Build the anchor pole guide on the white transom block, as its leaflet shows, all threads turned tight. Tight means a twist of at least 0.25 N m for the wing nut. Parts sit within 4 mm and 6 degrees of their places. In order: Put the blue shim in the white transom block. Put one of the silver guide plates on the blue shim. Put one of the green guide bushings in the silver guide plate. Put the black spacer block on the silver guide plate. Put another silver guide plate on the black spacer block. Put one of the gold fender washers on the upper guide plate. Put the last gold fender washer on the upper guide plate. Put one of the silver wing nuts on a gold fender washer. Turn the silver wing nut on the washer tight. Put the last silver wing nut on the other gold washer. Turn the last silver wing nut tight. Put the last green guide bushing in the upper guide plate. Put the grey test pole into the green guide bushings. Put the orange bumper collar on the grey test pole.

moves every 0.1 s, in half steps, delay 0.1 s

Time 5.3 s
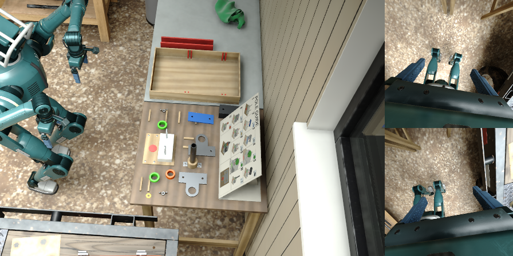C557 R373901495500600500485501401110e305867471 L390904581500600500485500401110e381864654

hold
R500496500 L500496500
R500486500e500486500 L500486500e500486500
R500470500e500470500 L500470500e500468500
R500456500e500456500 L500456500e500456500
R500448500e501452503 L500448500e498454499
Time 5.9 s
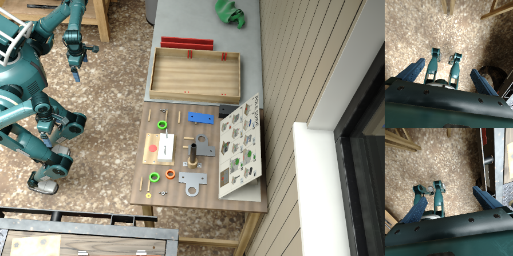C557 R373896494500600500485501401110e305861471 L390899581500600500485500401110e380858654

R500448500e501452503 L500448500e498456499
R500454500e500456500 L500454500e500456500
R500456500e500456500 L500456500e500456500
R500458500e500456500 L500458500e500456500
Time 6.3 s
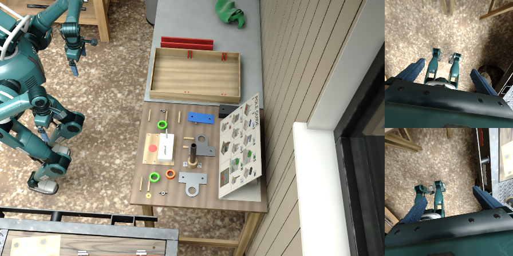C557 R373886494500600500485501401110e305852471 L390889581500600500485500401110e380849654

R500456500e500456500 L500456500e500456500
R500456500e500456500 L500456500e500456500
R500458500e500458500 L500458500e500458500
R500460500e500458500 L500460500e500458500
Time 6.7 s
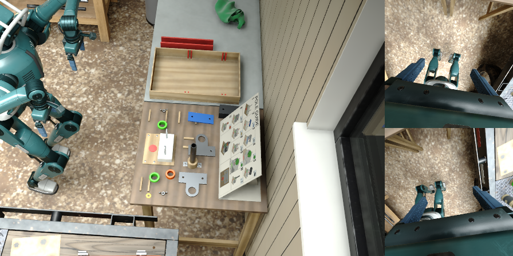C557 R374876494500600500485501401110e306842471 L390880581500600500485500401110e380840654

R500462500e499460497 L500460500e502458501
R500468500e500462496 L500468500e504460502
R500482500e499474497 L500482500e503472504
R500494500
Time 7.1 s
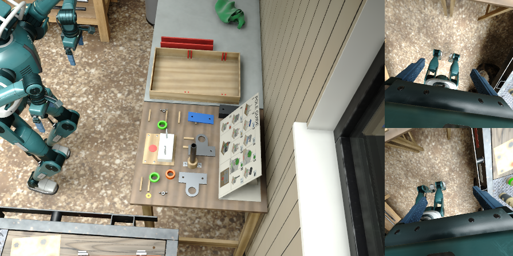C557 R373869495500600500485501401110e305835470 L390872581500600500485500401110e381832654

hold
hold
hold
hold
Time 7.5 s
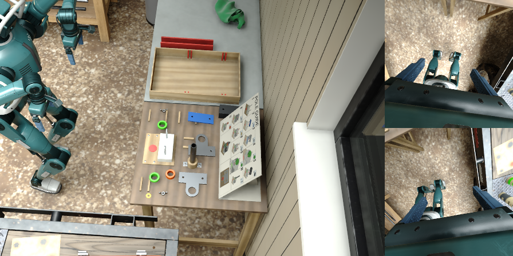C557 R373869495500600501485501401110e305835471 L390872581500600500485500401110e381832654

B502499499
B508497495
B517493489
B527489483
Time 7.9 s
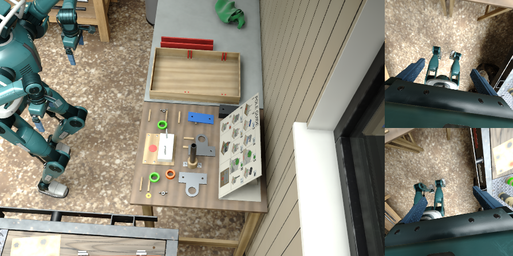C557 R375868492501600500484500401110e306835469 L392872579501600500483500401110e384832652

B536485477
B544481472
B550478468
B556476465
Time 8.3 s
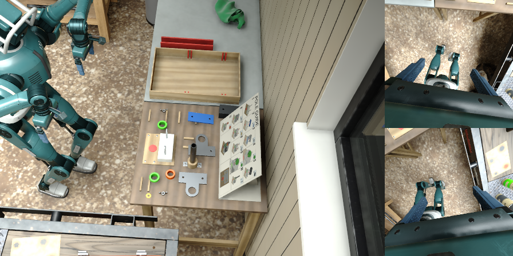C557 R383869477501600500476500403110e313835459 L407872561500600500476500403110e405832635

B560474461
B563472459
B564471458
B565471458
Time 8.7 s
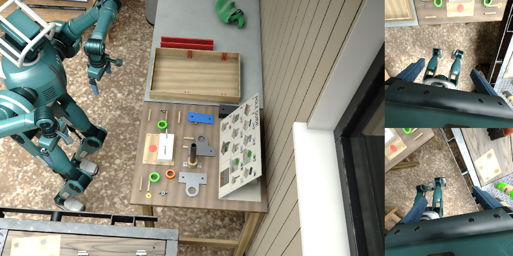C557 R393869452500600500465501406110e321835443 L427872533500600500465500406110e433832607

B564472458
B562473460
B559474462
B554476466
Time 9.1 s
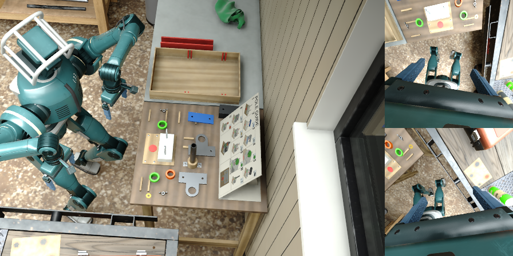C557 R400869426500600500454501411110e328835426 L443872503500600500454500411110e458832576

B547480470
B541483474
B533486479
B524490484
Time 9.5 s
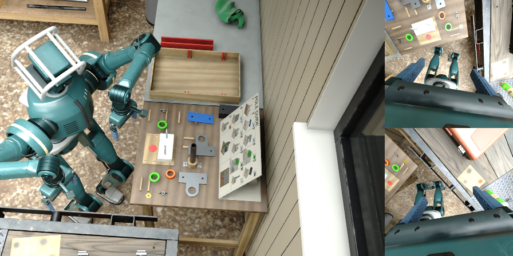C557 R403869409500600500447501415110e331835414 L452872482500600500447500415110e472832553

B515494490
hold
hold
hold
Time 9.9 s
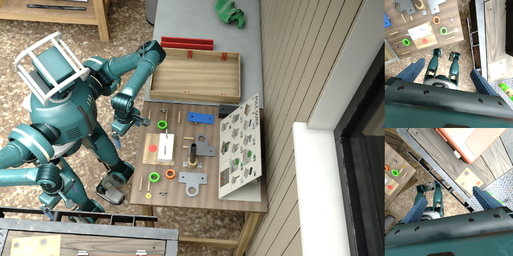C557 R403869405500600500446501416110e331835411 L454872477500600500446500416110e475832548

hold
hold
hold
hold
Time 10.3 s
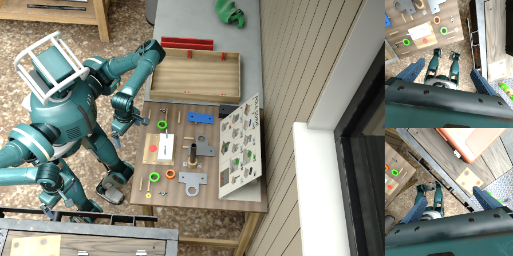C557 R403869405500600500446501416110e331835411 L454872478500600500446500416110e475832548

L514514516500498500464
L530530533499494502500
L549548552501490503500
L563560566501488503500e536538575
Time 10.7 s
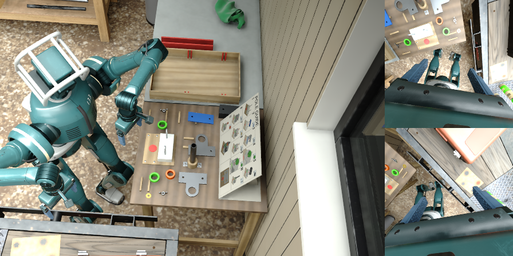C557 R403869405501600500446501416110e331835411 L459878484499600500449499414088e480835555

L569568576500486504500e534544587
L572570580500486504500e529550592
L573570580503486504500e524554589
L574570579503486504500e515556584
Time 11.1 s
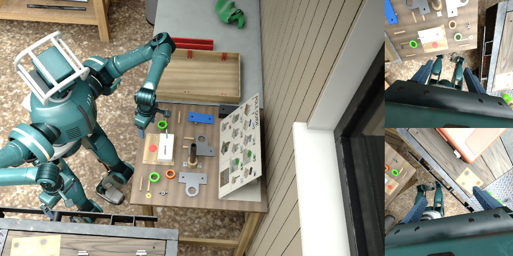C557 R403869405501600500446501416110e331835411 L474892500496600500458498409074e486846574

L572570578503486504500e509558583
L572572580501486503500e502558580
L572570580501486503500e495554576
L572570578503486504500e490550567
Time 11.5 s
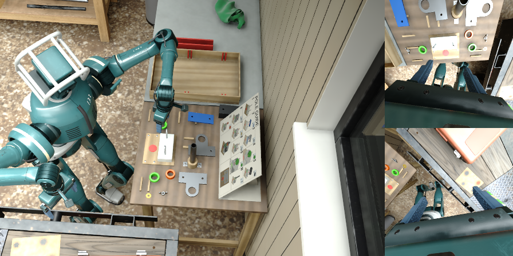C557 R403869405501600500446501416110e331835411 L490907516494600500468498405074e487858591

L574570579503486504500
L574570579503486504500
L574570579501486503500
L574572579503486504500
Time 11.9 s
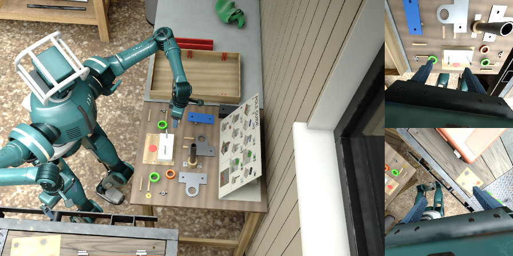C557 R403869405501600500446501416110e331835411 L505922532490600500477498403074e484868603

L572572578504486502500
L572572578504486502500e488522523
L574570579501486503500
L574570579501486503500
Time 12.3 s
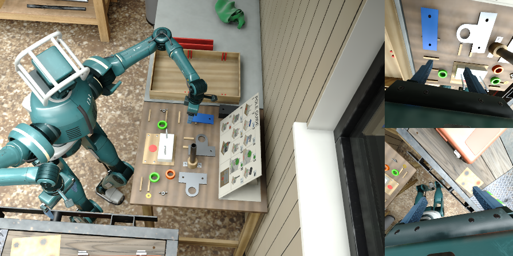C557 R403869405501600500446501416110e331835411 L521937549487599500488499401074e482874608

L567572575504486502500
L558572566504488502500
L535562541
L512550515
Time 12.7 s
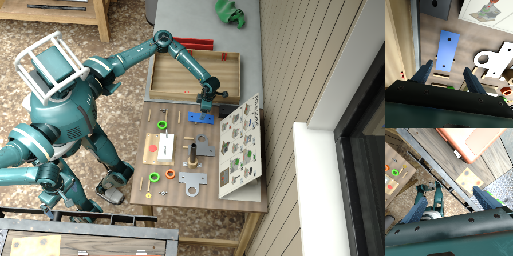C557 R403869405501600500446501416110e331835411 L532951562485599501496500400074e483878607

L500528500
hold
L501500498
L500500500500498500500
hold
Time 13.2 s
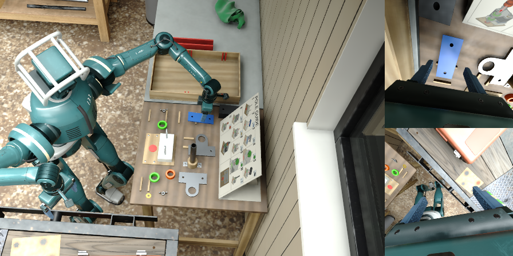C557 R403869405501600500446501416110e331835411 L532955563486599501495500400074e483879606

hold
L498510499
L497518501
L496524503
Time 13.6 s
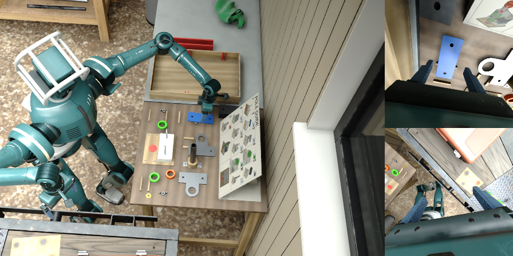C557 R403869405501600500446501416110e331835411 L532956563486599501496500400074e483880606

L495526504499500497500
L495528504
L496528503
L496522498
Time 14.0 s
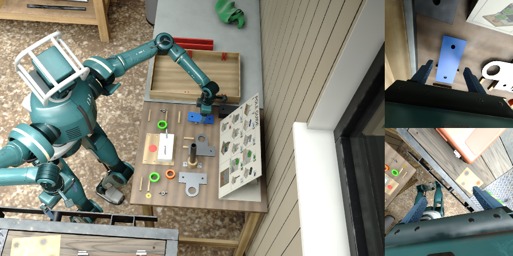C557 R403869405501600500446501416110e331835411 L531962563487599501496500400074e483881606

L496518498
L498514499e501494494
L497514501e502494496
Le500500500
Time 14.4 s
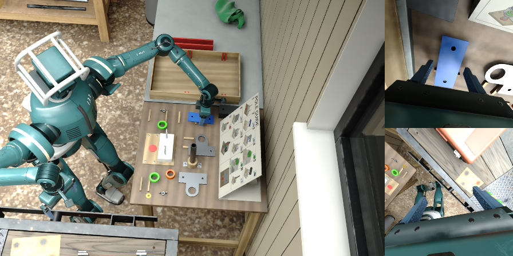C557 R403869405501600500446501416110e331835411 L531966563487599501496500400074e484881605

hold
hold
L500500500500500500467
hold
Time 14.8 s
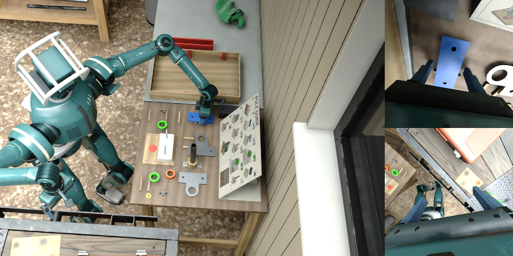C557 R403869405501600500446501416110e331835411 L530966563487599501496500400074e484882606

hold
hold
hold
hold
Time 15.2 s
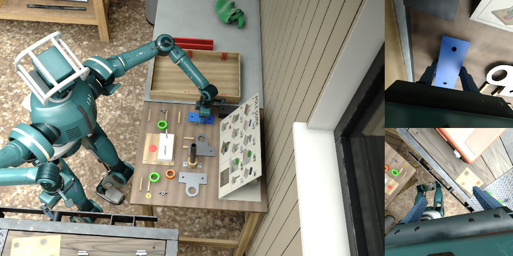C557 R403869405501600500446501416110e331835411 L530966563487599501496500400053e484882606

hold
hold
L503476499
L502452496500496500500
L487436482503478499500
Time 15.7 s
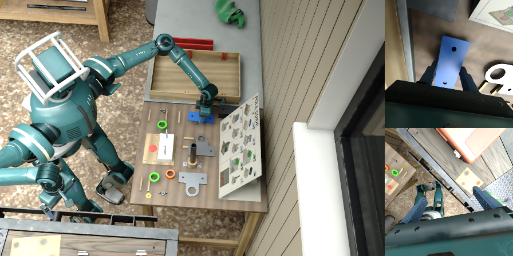C557 R403869405500600500446501416110e331835411 L531962563487599500497500400053e483881607

L466432465506460496500
L447424446507442495500
L434420437507430495500
L426426430507420495500e492474507
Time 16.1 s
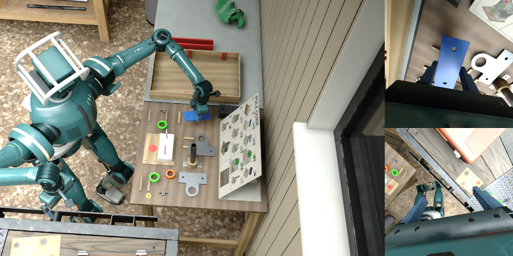C557 R403869405500600500446501416110e331835411 L521946553490600500535504406053e480877610

L421434426505414494500
L419450422505412494500
L417466421505410494500
L418482424504412493500
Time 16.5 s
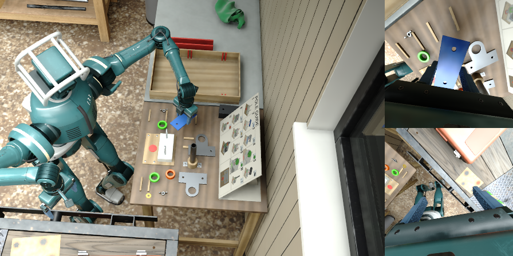C557 R403869405500600500446500416110e331835411 L504935537496600500583504444053e481872608

L421492426501416494500
L436500440500432496500
L456502459499452497500e517480464
L477500479498472499500
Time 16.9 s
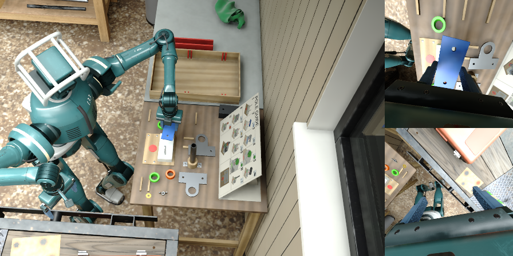C557 R403869405500600500446500416110e331835411 L491935525500600500599500490053e486868599

hold
hold
hold
hold
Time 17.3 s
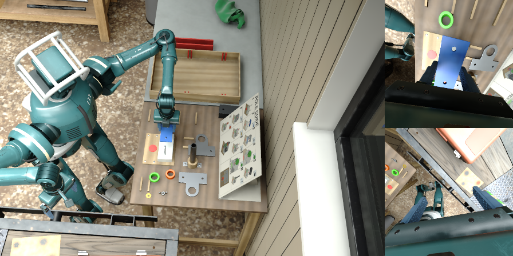C557 R403869405501600500446501416110e331835411 L490934524500600500600500495053e486868599

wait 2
L499502493
L497504485
L497506480
L498504483
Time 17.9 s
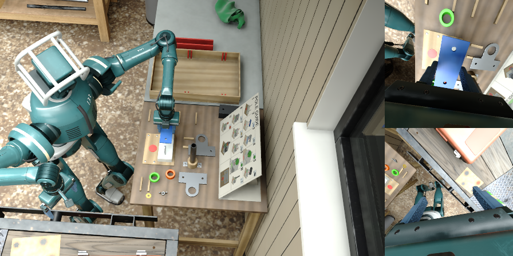C557 R403869405501600500446501416110e331835411 L489935522500600500600500495053e487867596

L498504483
L498504483
L497506485
L497506487
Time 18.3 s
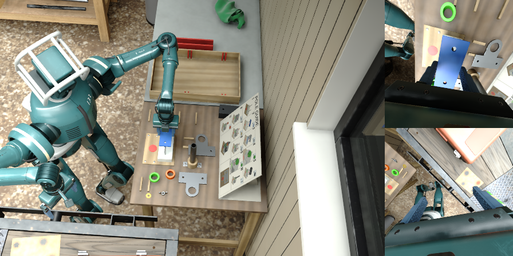C557 R403869405500600500446501416110e331835411 L489936518500600500600500495053e489867592

L499508493
L500510496500498500500
L499512497
L500512500
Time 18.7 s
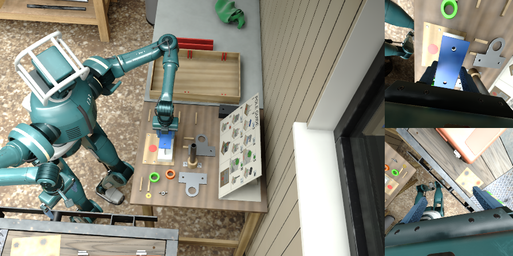C557 R403869405500600500446501416110e331835411 L489938517500600500600500495053e490867591

L500514500
L500512500
L500508500
hold
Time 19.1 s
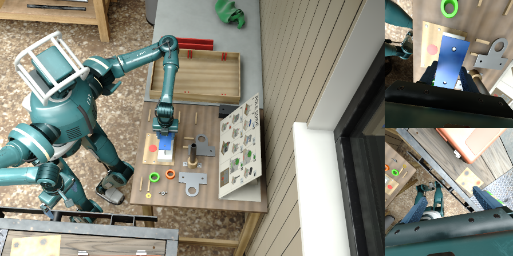C557 R403869405500600500446501416110e331835411 L489941517500600500600500495053e490868590

hold
hold
L500516500
L500534500
L500548500
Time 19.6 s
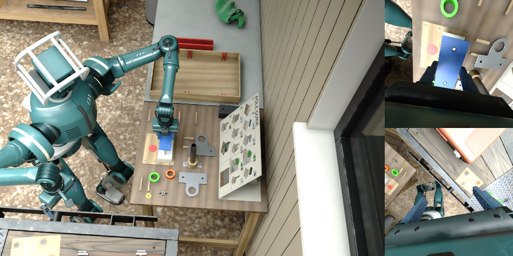C557 R403869405501600500446501416110e331835411 L489943517500600500600500495053e490870590

L500552500
L498552499e506512488
L498548499e506512488
L500534500
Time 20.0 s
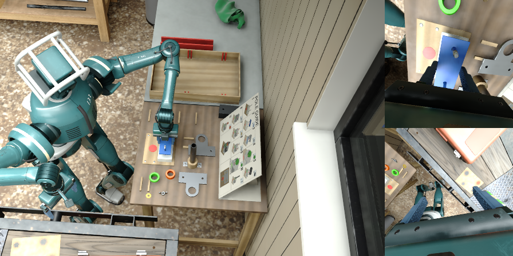C557 R403869405500600500446501416110e331835411 L489954517500600500600500495053e492873587

L500524500
L500516500
L500512500500500500514
L500506500
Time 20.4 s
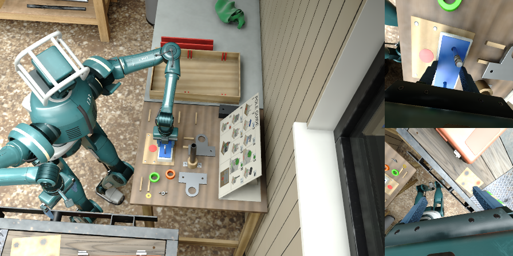C557 R403869405501600500446501416110e331835411 L489959517500600500600500495053e492875586

hold
hold
hold
hold
L502480501
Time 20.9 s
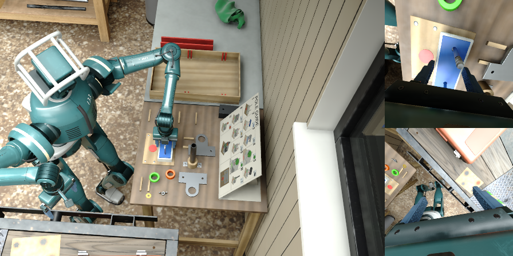C557 R403869405501600500446501416110e331835411 L488959517500600500600500495067e492875586

L503454499
L502422492
L503408481500500500513
L510422445e506460458
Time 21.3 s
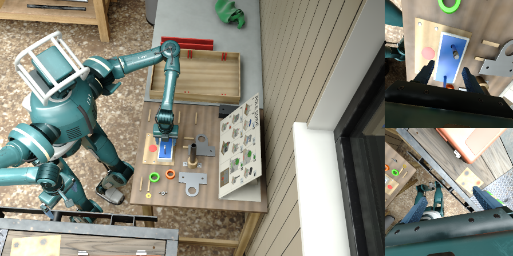C557 R403869405501600500446501416110e331835411 L489948516500600499600500495067e491870588

L518452408e517466410
L526482388
L534502385
L549516392
